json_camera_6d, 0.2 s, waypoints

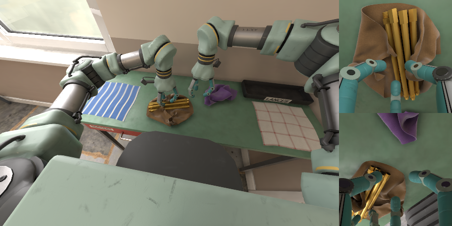R 140 -101 549, 1 66 75, 10 75 -65, 51, tips 0 -33 147, 29 16 146, -29 17 147. L -16 -64 567, 3 59 81, -48 -70 53, 36, tips 0 26 147, 22 -13 147, -23 -13 146. Base. Head 10 56. Camera 1247, 0 -56 -83
{"right": {"position": [0.140, -0.101, 0.549], "rotation": [0.995, -0.083, 0.058, 0.101, 0.750, -0.654], "gripper": 0.051, "thumb": [0.000, -0.033, 0.147], "index": [0.029, 0.016, 0.146], "middle": [-0.029, 0.017, 0.147]}, "left": {"position": [-0.016, -0.064, 0.567], "rotation": [-0.875, 0.405, -0.266, -0.483, -0.698, 0.528], "gripper": 0.036, "thumb": [0.000, 0.026, 0.147], "index": [0.022, -0.013, 0.147], "middle": [-0.023, -0.013, 0.146]}, "base": [0.000, 0.000, 0.000], "head": [0.173, 0.976]}

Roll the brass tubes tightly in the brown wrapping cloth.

{"right": {"position": [0.130, -0.118, 0.566], "rotation": [0.993, -0.102, 0.062, 0.117, 0.742, -0.661], "gripper": 0.051, "thumb": [0.000, -0.033, 0.147], "index": [0.030, 0.017, 0.147], "middle": [-0.029, 0.017, 0.147]}, "left": {"position": [-0.026, -0.055, 0.565], "rotation": [-0.761, 0.561, -0.326, -0.648, -0.642, 0.408], "gripper": 0.036, "thumb": [0.000, 0.026, 0.146], "index": [0.022, -0.013, 0.147], "middle": [-0.023, -0.013, 0.147]}, "base": [0.000, 0.000, 0.000], "head": [0.172, 0.976]}
